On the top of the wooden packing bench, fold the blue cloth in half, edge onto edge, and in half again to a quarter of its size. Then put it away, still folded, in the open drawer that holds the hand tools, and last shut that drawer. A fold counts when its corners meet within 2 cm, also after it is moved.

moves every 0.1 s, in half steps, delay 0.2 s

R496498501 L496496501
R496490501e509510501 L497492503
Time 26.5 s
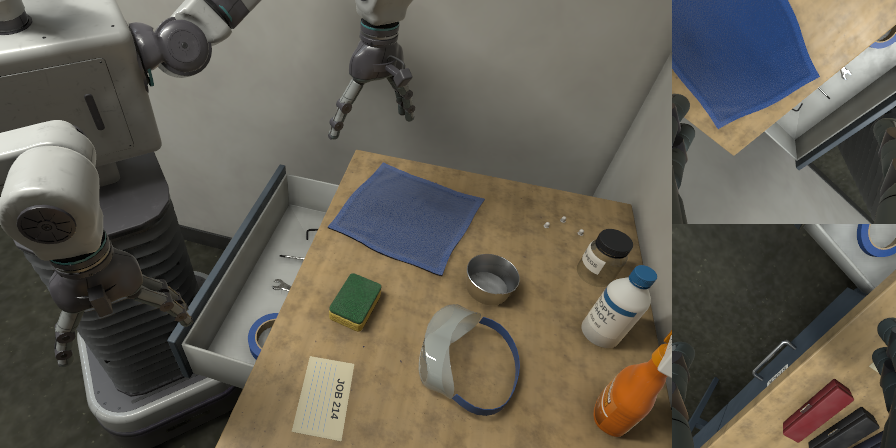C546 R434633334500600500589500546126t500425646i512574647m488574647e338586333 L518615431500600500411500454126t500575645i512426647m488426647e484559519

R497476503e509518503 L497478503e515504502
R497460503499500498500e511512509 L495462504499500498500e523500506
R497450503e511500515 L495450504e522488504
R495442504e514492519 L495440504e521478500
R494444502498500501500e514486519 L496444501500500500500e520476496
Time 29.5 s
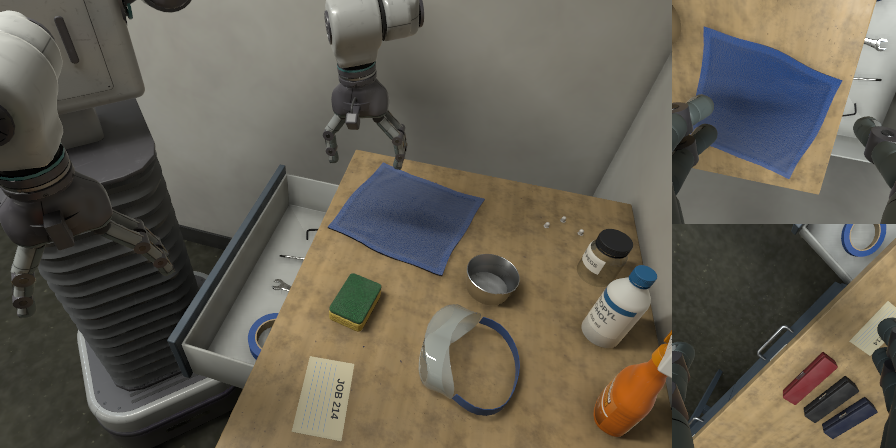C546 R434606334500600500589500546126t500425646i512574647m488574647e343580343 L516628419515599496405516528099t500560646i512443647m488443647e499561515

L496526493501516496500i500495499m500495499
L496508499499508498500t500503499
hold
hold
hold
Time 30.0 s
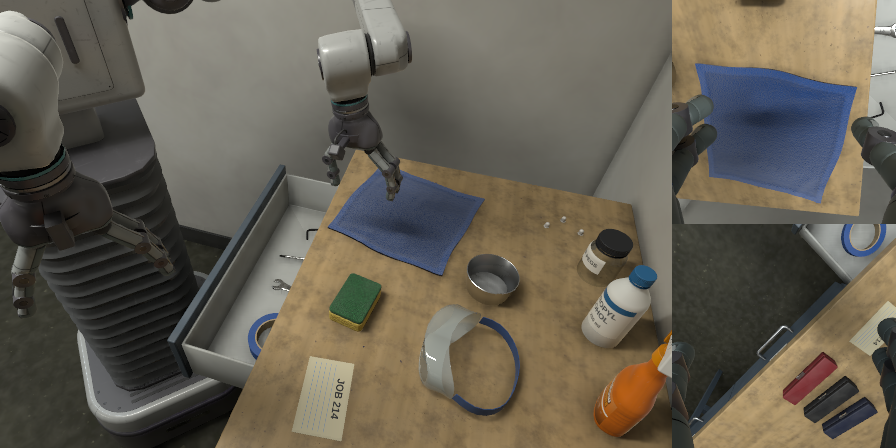C546 R434606334500600500589500546126t500425646i512574647m488574647e343580343 L515638416518598493413519546099t500559646i512442647m488442647e501570513

hold
hold
L495492504
hold
hold
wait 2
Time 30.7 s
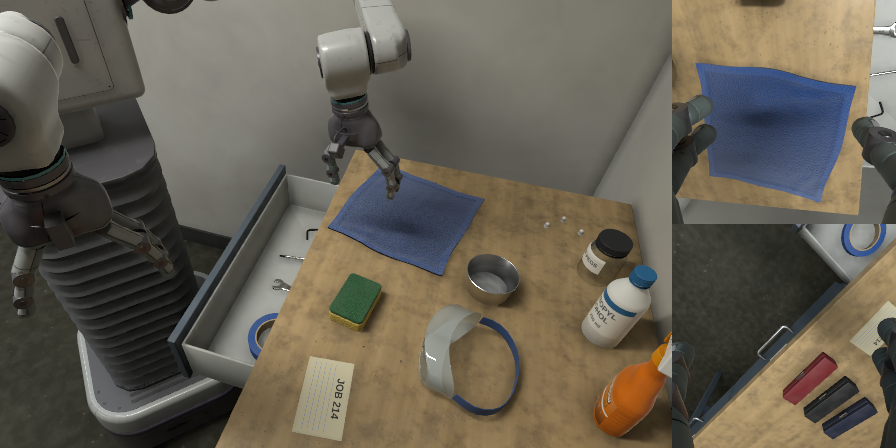C546 R434606334500600500589500546126t500425646i512574647m488574647e343580343 L515637416518598493413519545099t500559646i512442647m488442647e501569513

L500510521501500502500t500493500i500505500m500505500
L503524543502502506500t500488500i500510500m500510500
L507534565502502508500t500487500i500512500m500512500
L509542577503504510500t500492500i500512500m500512500
L511548584504504511500i500512500m500512500
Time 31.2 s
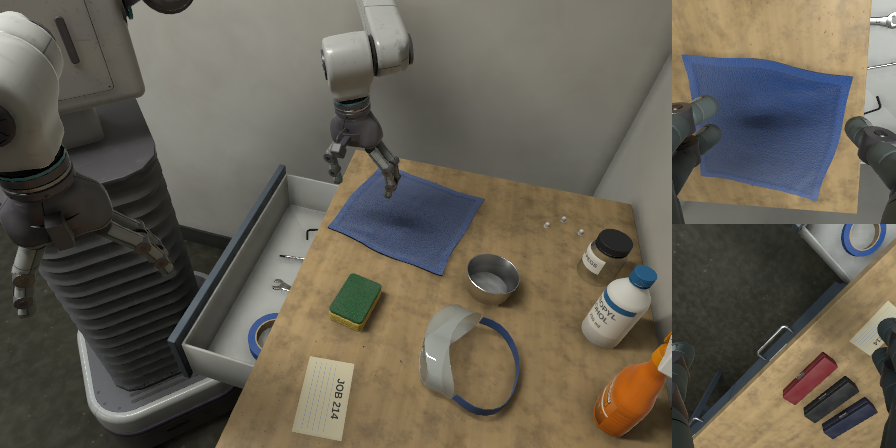C546 R434606334500600500589500546126t500425646i512574647m488574647e343580343 L516641422515599494413516546086t500551646i512448647m488448647e499559514

L511550584504504511500t500498500i500512500m500512500
L512550586505504511500t500496500i500512500m500512500
L510550581505504509500t500493500i500512500m500512500
L507552565504502507500t500491500i500512500m500512500
L503550545502502506500t500489500i500511500m500511500
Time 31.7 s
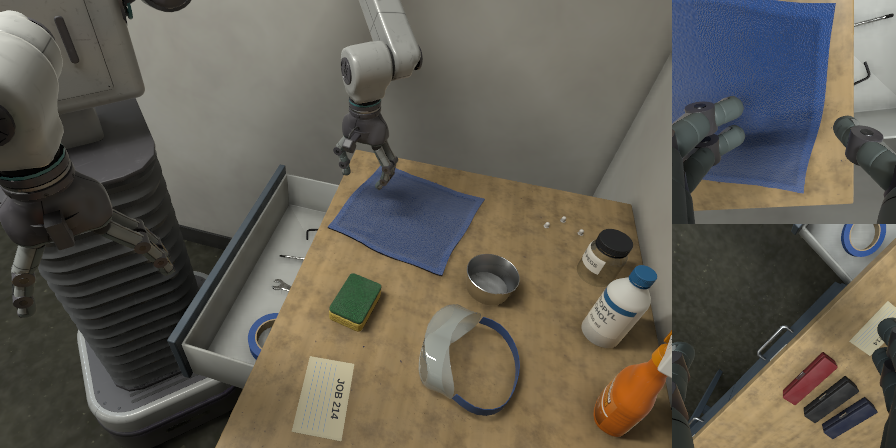C546 R434606334500600500589500546126t500425646i512574647m488574647e344580343 L519655444505600498414506550062t500544646i512465647m488465647e493544519

L501544523t500488500i500505500m500505500
L499536509t500488500i500505500m500505500
L496520501t500497499i500503499m500503499
Lt500490497i500511498m500511498
L498496501t500495500i500501500m500501500
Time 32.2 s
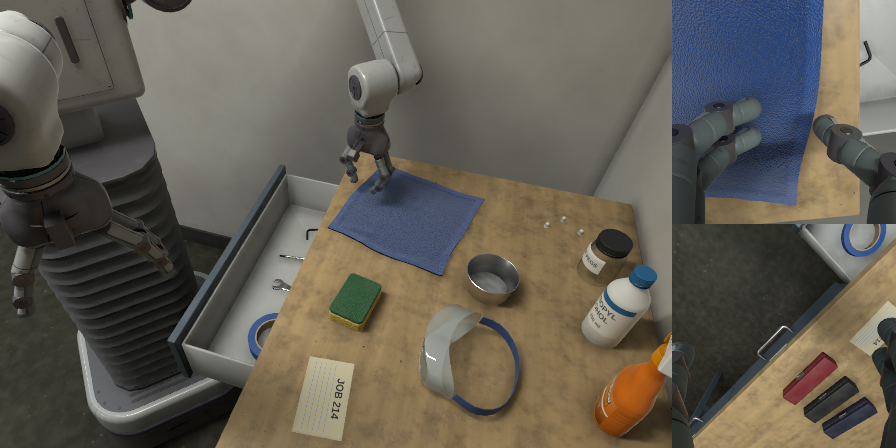C546 R434606334500600500589500546126t500425646i512574647m488574647e343580343 L520668452502600499414502551035t500528646i512476647m488476647e493547519

Lt500492498i500504499m500504499
Lt500501501i500496501m500496501
L499500502t500501501
L499506502
L497508505
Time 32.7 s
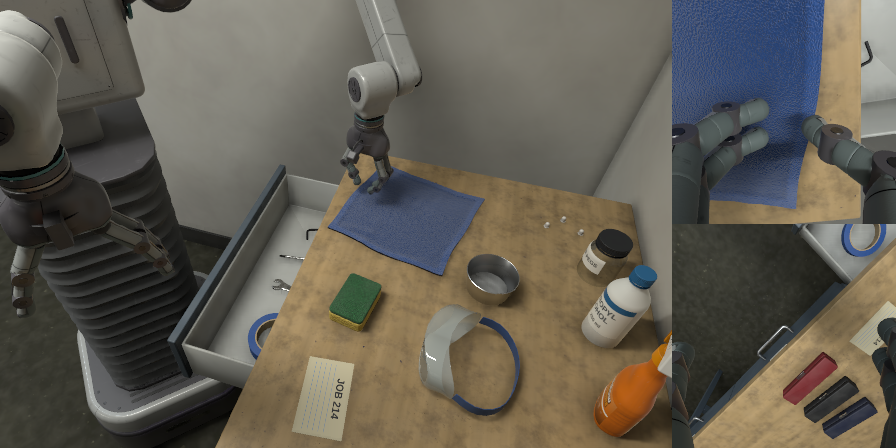C546 R434606334500600500589500546126t500425646i512574647m488574647e343580343 L520668452502600499414503551024t500522644i512481646m488481646e494548519

L497508505
L499508504
L499508502
L499506502
L499506502
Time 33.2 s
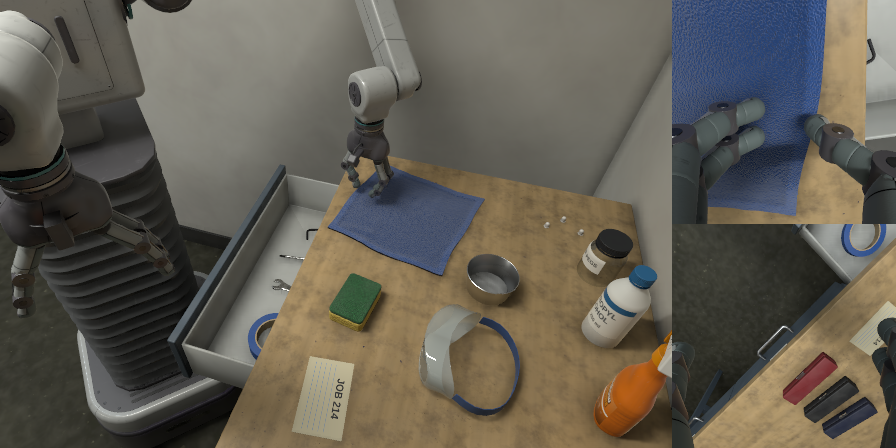C546 R434606334500600500589500546126t500425646i512574647m488574647e343580343 L520671453502600499414502551028t500523646i512478647m488478647e494549519

L499508502
L496508501
L496508501
L498506501
L498508501
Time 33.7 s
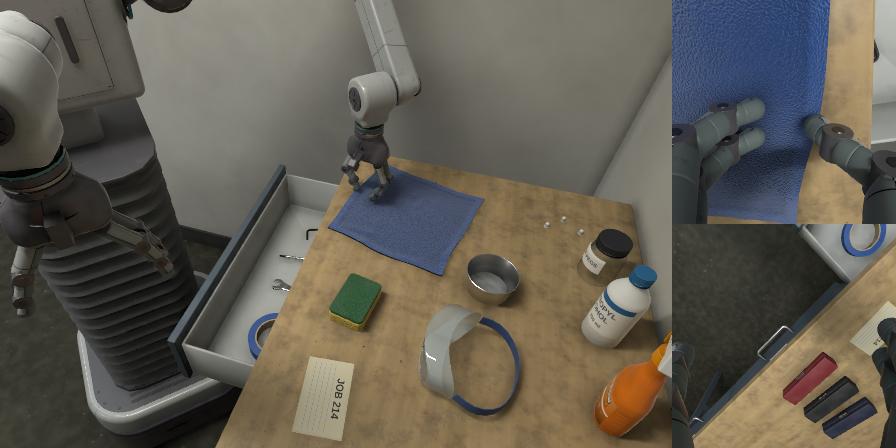C546 R434606334500600500589500546126t500425646i512574647m488574647e343580343 L520674453502600499414502551028t500523646i512478647m488478647e495551519

L498508501
L498496501
hold
L498498501
hold
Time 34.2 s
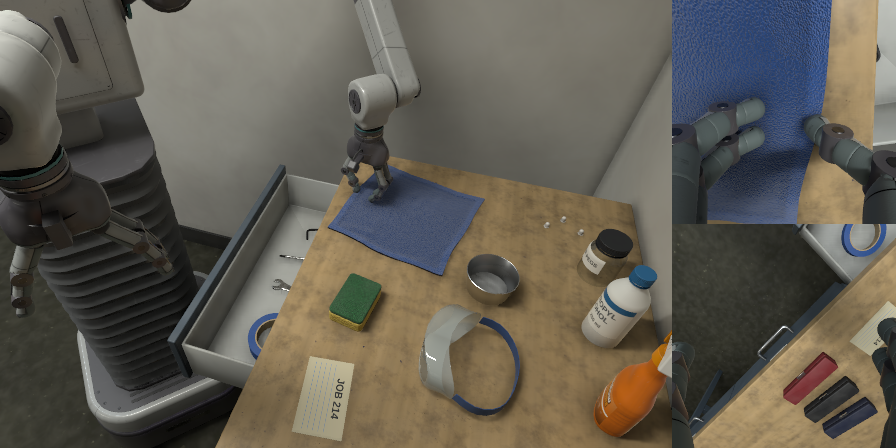C546 R434606334500600500589500546126t500425646i512574647m488574647e343580343 L520675453502600499414502551028t500523646i512478647m488478647e496552518

hold
Lt500499500
hold
L498502501
L498504501t500497500i500503500m500503500
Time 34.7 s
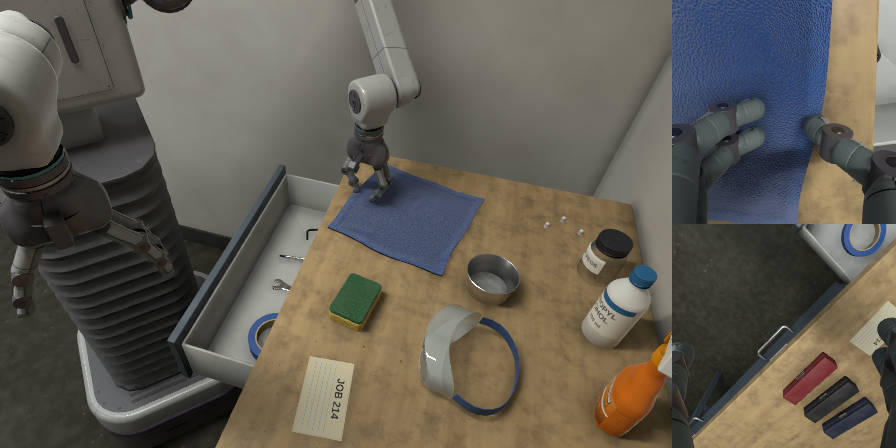C546 R434606334500600500589500546126t500425646i512574647m488574647e343580343 L520675453502600499414502551027t500523646i512478647m488478647e496552518

L498504501t500495500i500505500m500505500
hold
Lt500495500i500505500m500505500
L497504503t500495500i500505500m500505500
Li500505500m500505500
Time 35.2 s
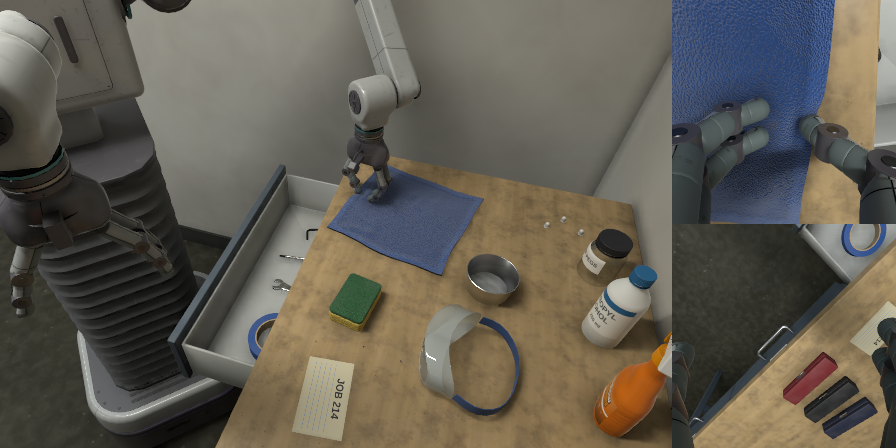C546 R434606334500600500589500546126t500425646i512574647m488574647e344580343 L520675453502600499414502551020t500519645i512482647m488482647e496552518

Lt500496500i500505500m500505500
Lt500496500i500505500m500505500
Lt500496500i500505500m500505500
Lt500496500i500505500m500505500
Lt500496500i500505500m500505500
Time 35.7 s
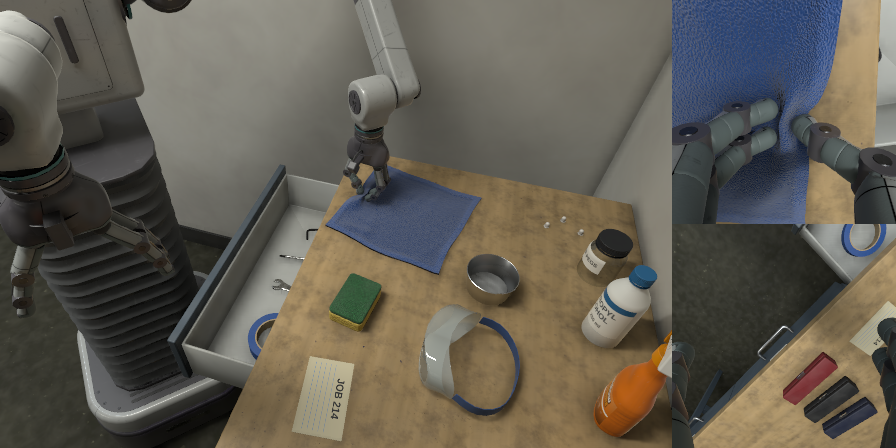C546 R434606334500600500589500546126t500425646i512574647m488574647e344580343 L521675453502600499414503551008t500514645i512488647m488488647e496552518

Lt500496500i500505500m500505500
Lt500501500i500505500m500505500
Li500506500m500506500
Lt500501500i500506500m500506500
Li500506500m500506500
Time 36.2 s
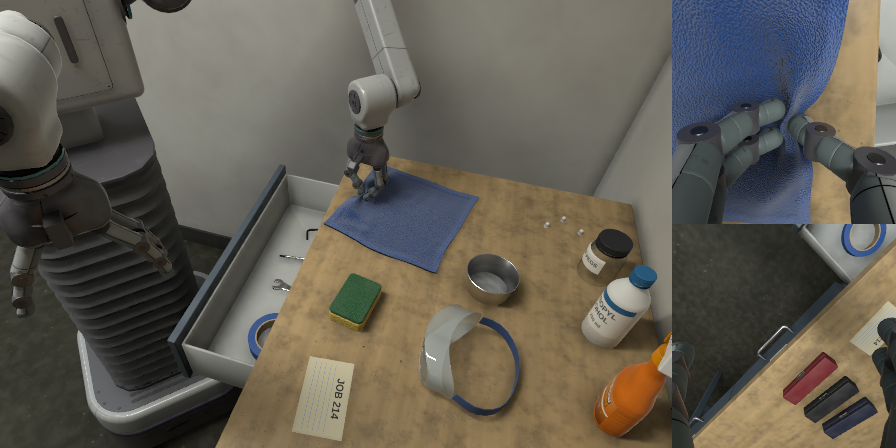C546 R434606334500600500589500546126t500425646i512574647m488574647e344580343 L521675453502600498414503551002t500512646i512493647m488493647e496552518

Lt500494498i500505498m500505498
Lt500483492i500513493m500512493
Lt500474486i500520488m500519489
Lt500472484i500521487m500521488
L496500501t500473485i500521488m500520489
L500482500502500501500
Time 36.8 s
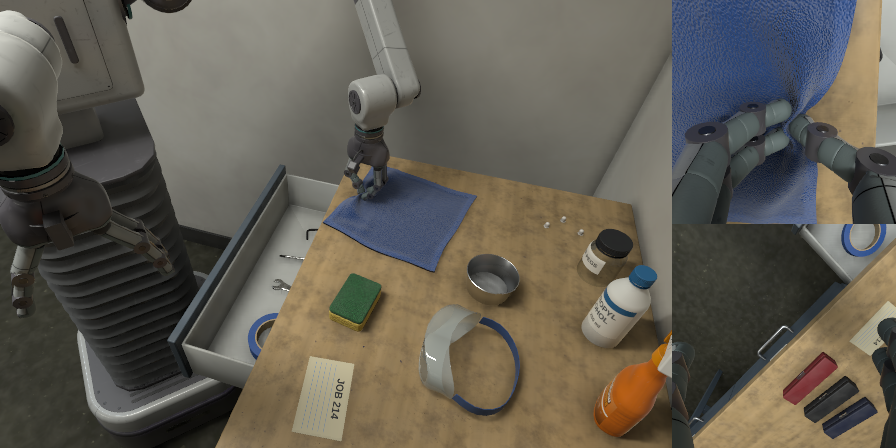C546 R434606334500600500589500546126t500425646i512574647m488574647e344580343 L521675453502600498414503551000t500512645i512497646m488497646e496552518

L509460495503500503500
L525440486
L541430477501500502500
L557438466
L569454460
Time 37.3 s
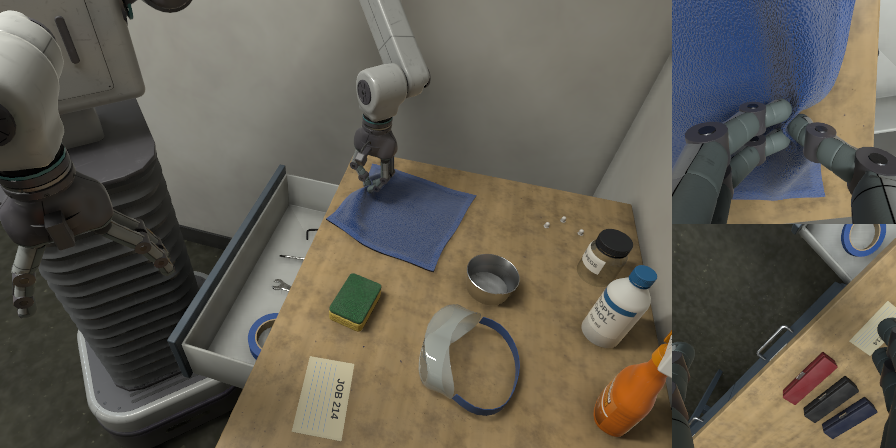C546 R434606334500600500589500546126t500425646i512574647m488574647e343580343 L525667451501600500414501551000t500511645i512497646m488498646e495550519

L573474459
L570486462
L552494472
L534496481
L514494492
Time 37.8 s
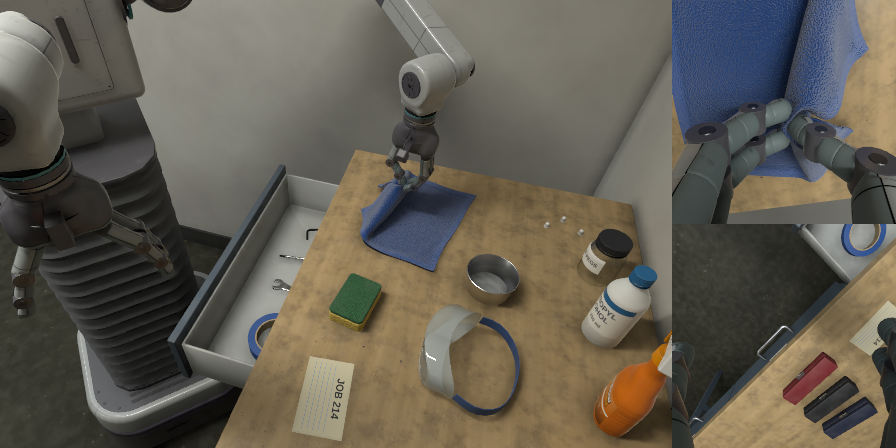C546 R434606334500600500589500546126t500425646i512574647m488574647e343580343 L543659440499600500414500551000t500511645i512497646m488498646e499561516

L502494499
hold
hold
hold
hold
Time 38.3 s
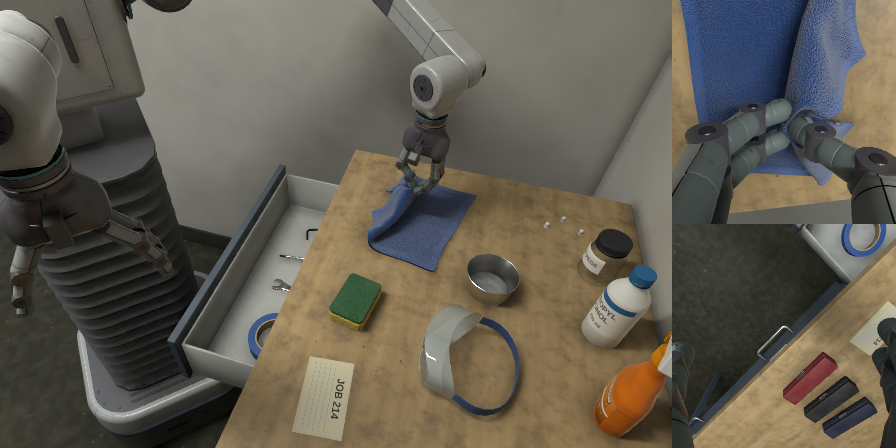C546 R434606334500600500589500546126t500425646i512574647m488574647e343580343 L546658439500600500414500551000t500511645i512497646m488498646e500568515

L496498499
hold
hold
hold
L498496501
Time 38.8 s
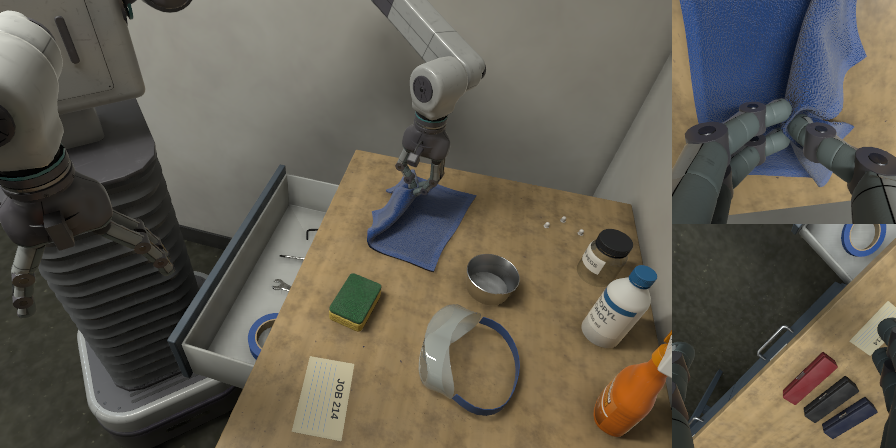C546 R434606334500600500589500546126t500425646i512574647m488574647e343580343 L546659438500600500414500551000t500511645i512497646m488498646e500568515

hold
L507502496
L523514487
L538526480
L547532475
L542532475
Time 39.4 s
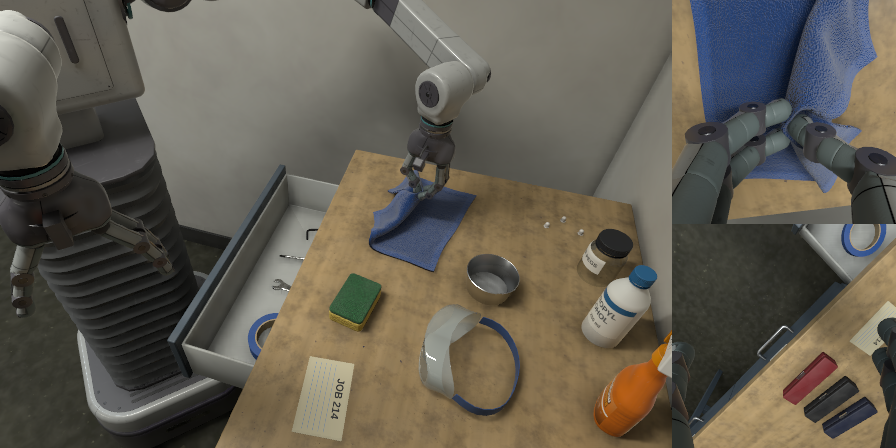C546 R434606334500600500589500546126t500425646i512574647m488574647e343580343 L550661436500600500414500551000t500511645i512497646m488498646e501573513

L535526477
L528516483
L523512487
L516510491t500477487i500517490m500516491
L505504496t500490495i500503496m500502497
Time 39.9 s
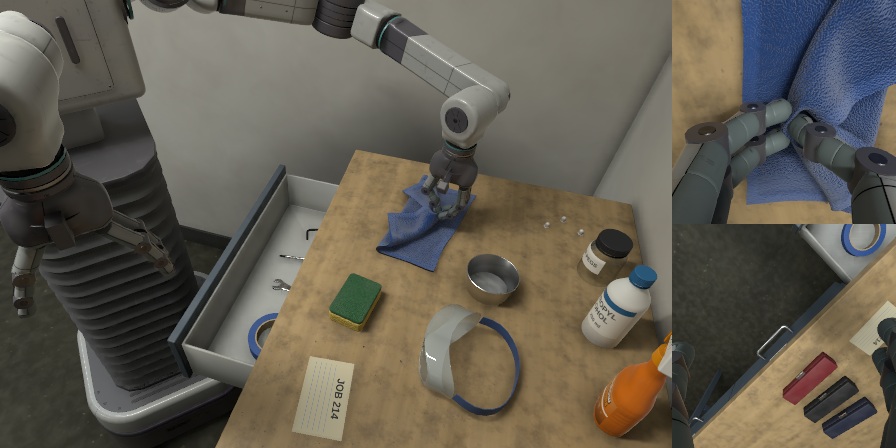C546 R434606334500600500589500546126t500425646i512574647m488574647e343580343 L561669430500600500414500551000t500511645i512497646m488498646e502592503

Lt500507500i500486500m500486500
Lt500513501i500480501m500480501
Lt500516501i500479501m500479501
Lt500510501i500487500m500487501
Lt500504500i500496500m500495500
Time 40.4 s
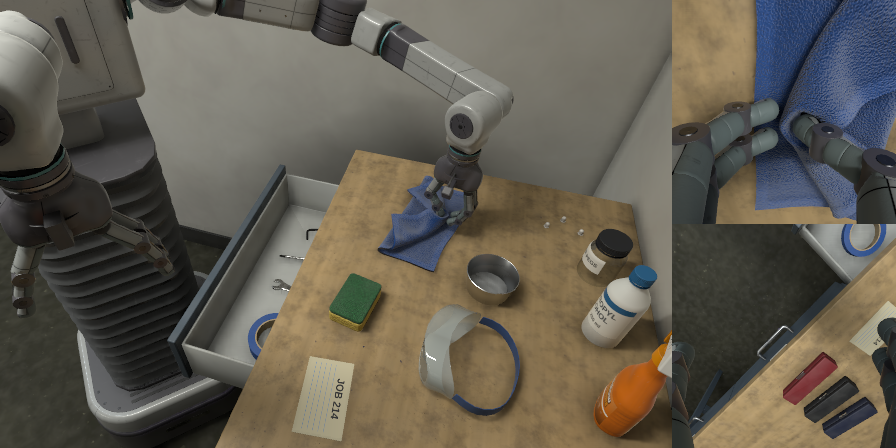C546 R434606334500600500589500546126t500425646i512574647m488574647e343580343 L562670429500600500414500551017t500518645i512484647m488485646e502595500

Lt500499500
L494482502500492500500t500499500m500501500
L490458501500478500500
L483448505495460497500t500495500i500505500m500505500
L472460513490440495500i500505500
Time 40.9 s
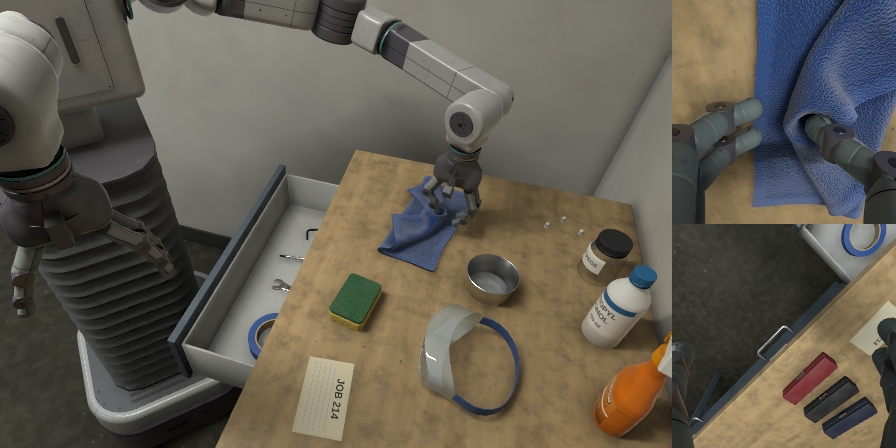C546 R434606334500600500589500546126t500425646i512574647m488574647e343580343 L562668429500600500412500547030t500524645i512477647m488476646e502594501

L466478519485430492500i500505500m500505500
L465490521483426491500t500495500i500505500m500505500
L465494521481424491500t500495500i500505500m500505500
L464496519481422491500i500505500m500505500
L466496519481424491500t500495500i500506500m500505500
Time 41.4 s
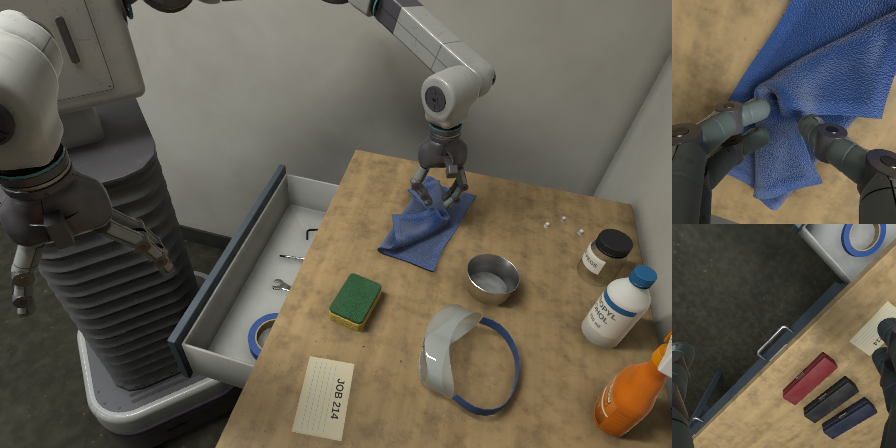C546 R434606334500600500589500546126t500425646i512574647m488574647e343580343 L555662433509599491401508491018t500518645i512483647m488483647e501577512

L464498519480424489500t500495500i500505500m500505500
L466498519481426491500i500506500m500505500e487448506
L466498519483430493500t500495500i500506500m500505500e490464503
L473496515485442492500t500495500i500506500m500505500
L480496510490458495500i500505500m500505500
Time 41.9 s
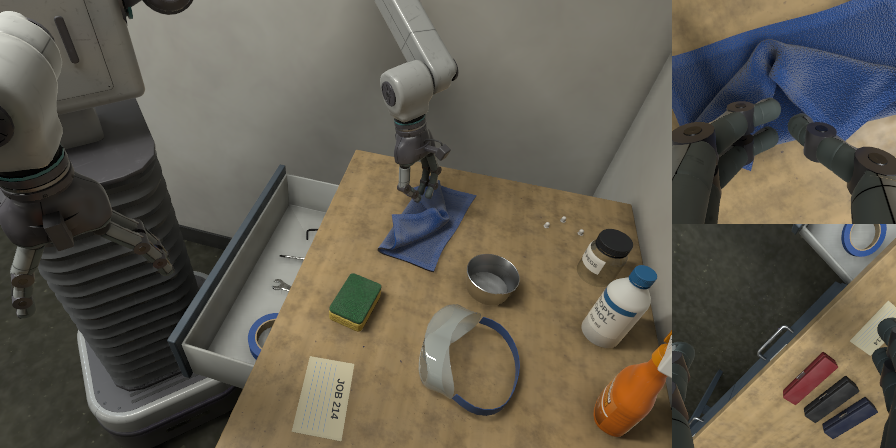C546 R434606334500600500589500546126t500425646i512574647m488574647e343580343 L547662437526596486429509430004t500511645i512490647m488489647e498554515

L489496505493476498500t500498499i500503499m500502499
L494496502498490499500t500490495i500509496m500508496
Lt500481490i500516492m500515493
Lt500476485i500520489m500519490
Lt500483490i500515492m500513493
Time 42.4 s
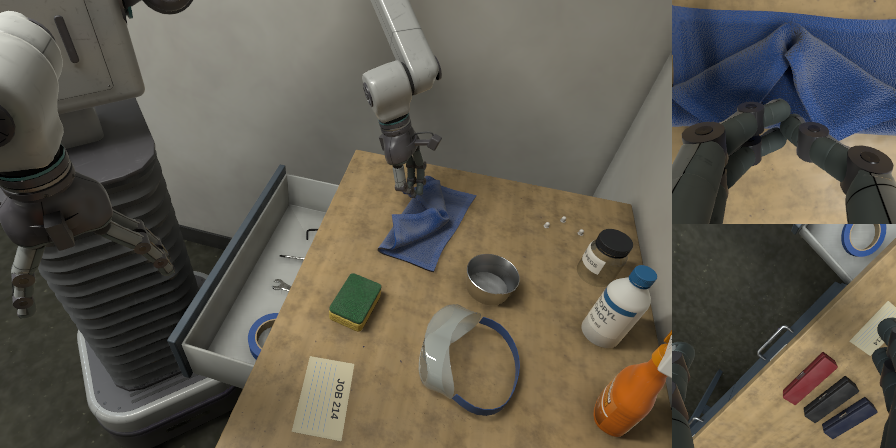C546 R434606334500600500589500546126t500425646i512574647m488574647e343580343 L544662439533594488451506413000t500505644i512497646m488496645e496549515

L498506501t500490495i500509496m500508497
L500526500t500497498i500503498m500502499
L505536496t500503501i500499500m500497501
L512532492i500499500m500498501
L516522491
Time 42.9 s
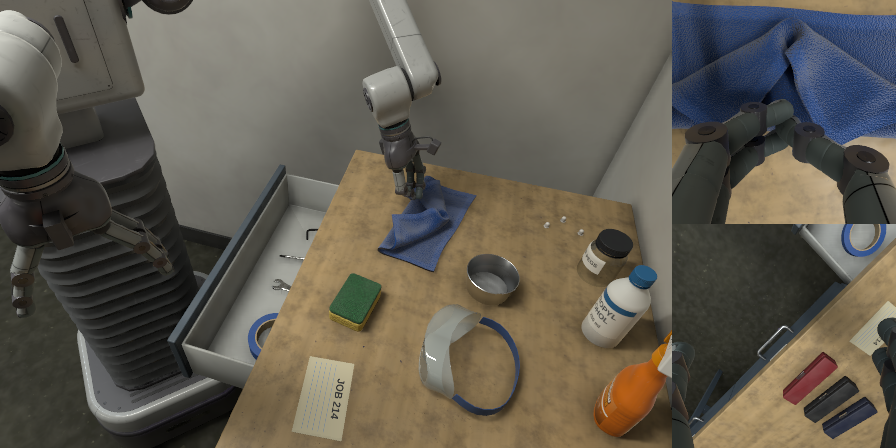C546 R434606334500600500589500546126t500425646i512574647m488574647e343580343 L544666439532594488451506413000t500503643i512498646m488497645e497551515

L518516490
L519510488
L521504487
L523500485t500491496i500508497m500507497
L523498485t500482489i500515492m500515492
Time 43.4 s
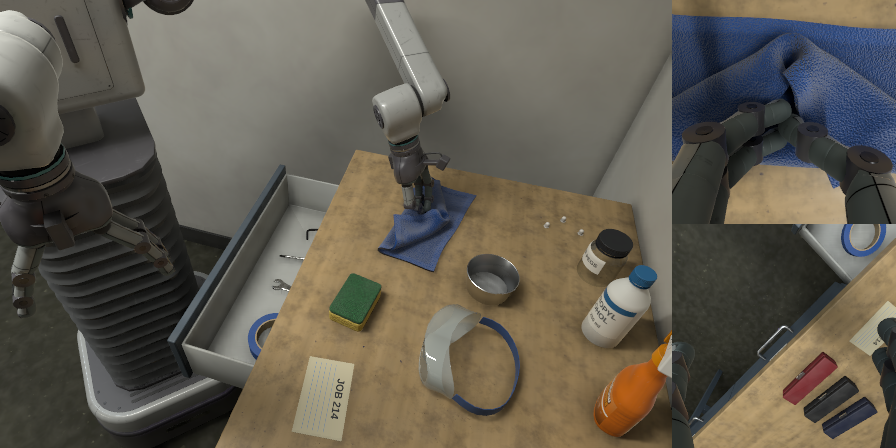C546 R434606334500600500589500546126t500425646i512574647m488574647e343580343 L550672436532594488451506413000t500505644i512497646m488496646e500562514

L521498487t500485491i500513493m500512493
L518498490t500496497i500502497m500502498
L516498491t500507502i500493501m500494501
L514498492t500516503i500485502m500485502
L512496492t500510503i500491502m500491502
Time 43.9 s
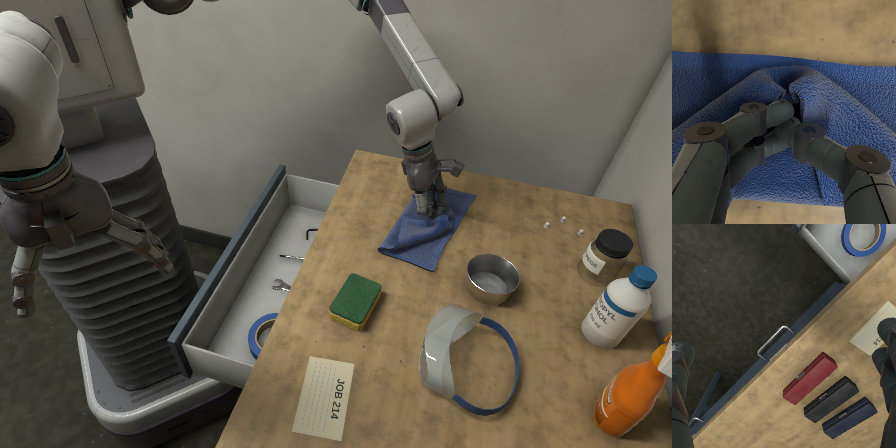C546 R434606334500600500589500546126t500425646i512574647m488574647e343580343 L556672432532594488451506413000t500503642i512498645m488497645e501571514

L510498491t500512502i500489501m500489501
L507500496496502501500t500504500i500496500m500496500
L501506502488504508500t500508500i500491500m500492500
L497504503488506508500t500504500i500496500m500496500
L496500499t500508500i500491500m500490500
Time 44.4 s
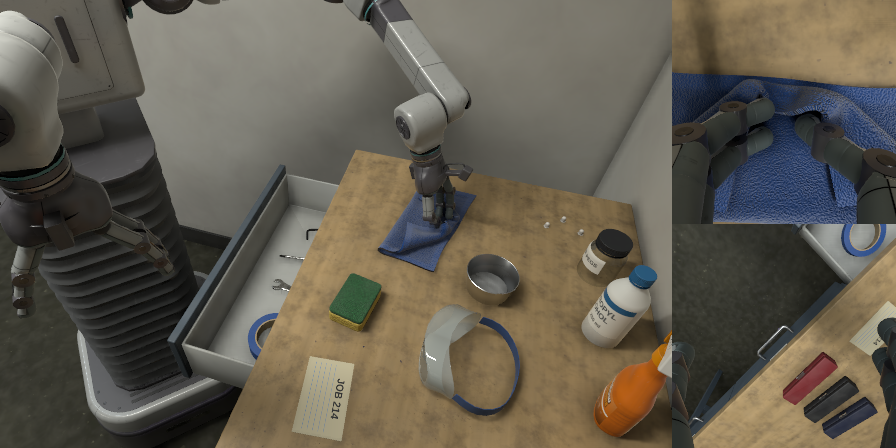C546 R434606334500600500589500546126t500425646i512574647m488574647e343580343 L559673430531594485450503414015t500517645i512485646m488485646e501577513

L493498496496500501500t500504500i500495500m500492501
L491498492t500509500i500489500m500486501
L491498492500500500500t500504500i500493500m500491501
L492498494t500508500i500487500m500485501
L494498494501500498500t500504500i500492500m500489501
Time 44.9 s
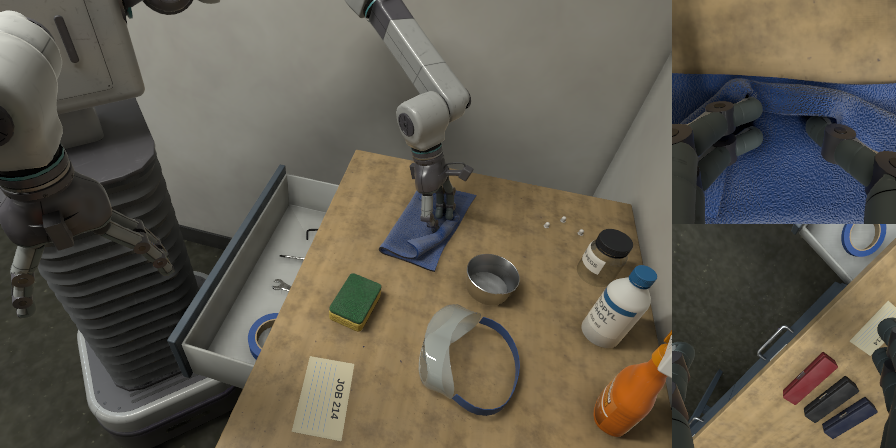C546 R434606334500600500589500546126t500425646i512574647m488574647e343580343 L558674428528594480448497414034t500526645i512475646m488475646e501575513

L494498494t500509501i500487500m500484501
L492498494t500505500i500493500m500489500
L492498494t500509500i500493500m500485500
L493500496507496496500t500505500i500499500m500490500
L496500499520492490500t500509500i500495500m500486499
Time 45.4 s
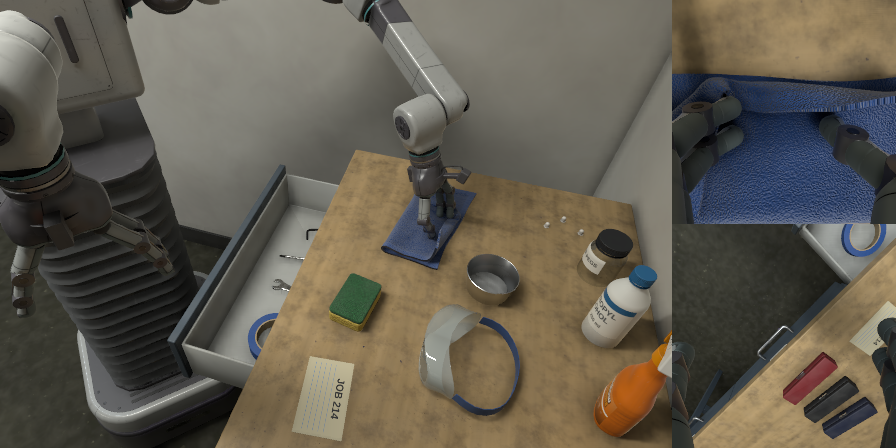C546 R434606334500600500589500546126t500425646i512574647m488574647e343580343 L557673426529594481448498414057t500535646i512461646m488461646e501577513

L499498502521490487500t500506500i500497500m500491499
L504496507t500512500i500492500m500487499
L505496511t500508500i500496500m500499500
L505498515500500500500t500513500i500491500m500499501
L504500513498502501500t500509499i500495500m500504501
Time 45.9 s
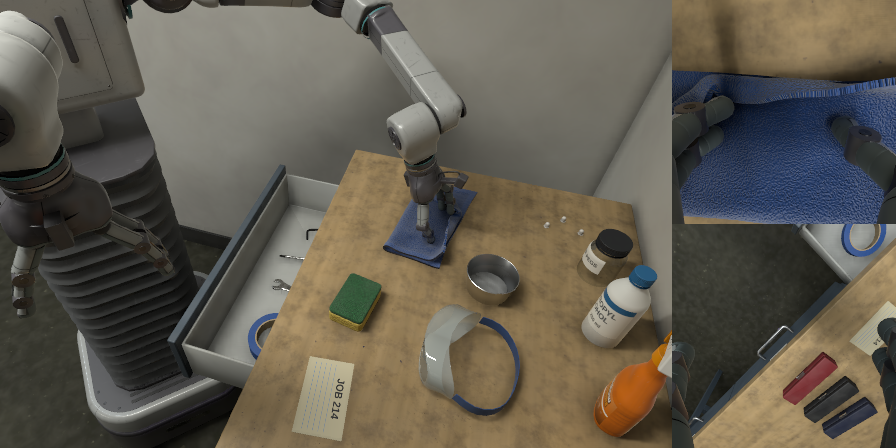C546 R434606334500600500589500546126t500425646i512574647m488574647e343580343 L558674427535593493453511412078t500546645i512455646m488446646e501583511

L503500511498502501500t500513499i500491500m500497501
L504498511t500509499i500496500m500499500
L504498511498500501500t500513499i500491500m500493500
L502498512t500506500i500497500m500498500
L502498512t500510499i500492500m500493500
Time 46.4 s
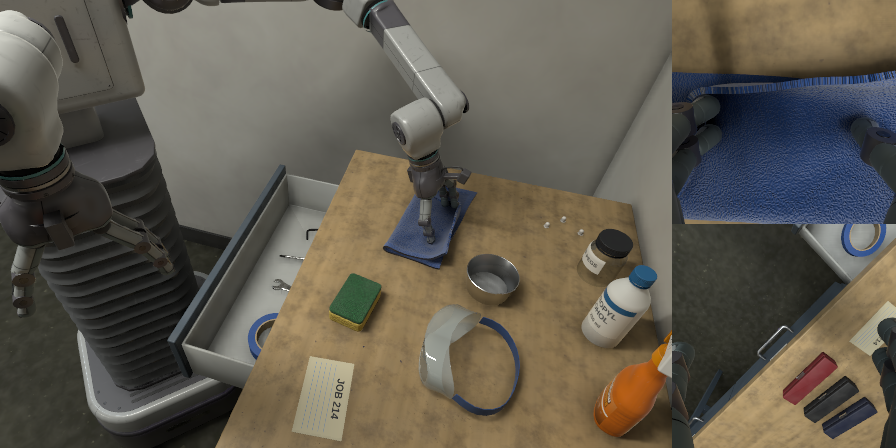C546 R434606334500600500589500546126t500425646i512574647m488574647e343580343 L559674430535593491452510413095t500559645i512447647m488446647e501580512

L503498510500502500500t500513498i500489500m500489500
L504498511t500517497i500487501m500488501
L497484511498500501500t500511499i500482499m500487500
L488462508t500503501
L488434502501502502500t500485503i500508499m500508499
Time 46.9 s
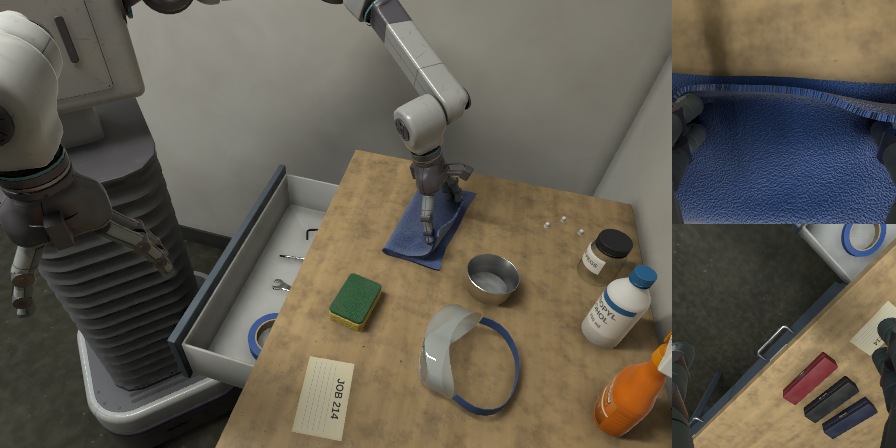C546 R434606334500600500589500546126t500425646i512574647m488574647e343580343 L561674432534594490452508413126t500576643i512433647m488432647e501577513

L494412494502502506500
L502398487502502508500t500485501m500511500
L508396485503502510500t500492500i500508499m500503500
L511394482503502510500t500500499m500504500
L509402483504502511500t500502500m500503500
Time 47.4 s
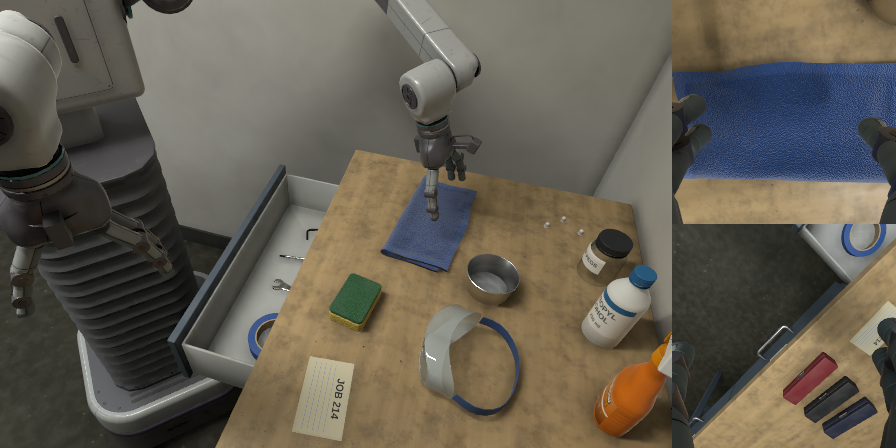C546 R434606334500600500589500546126t500425646i512574647m488574647e343580343 L560654431530595490450507413106t500562646i512438647m488439647e500565514

L507418488503502510500t500501500
L506438492m500500499
L501462498501500502500t500489501i500509501m500508501
Lt500498500i500500501m500501500
Lt500499500i500499500m500499500
